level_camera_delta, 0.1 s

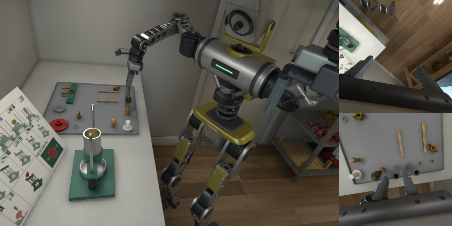R -112 580 1047, -16 99 -4, -21 0 98, 36. L 262 204 302, 0 100 0, 68 0 -73, 110. Base. Camera 739, 10 57 81, 99 -17 0

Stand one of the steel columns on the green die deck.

R499520500 L500500500 B500500500
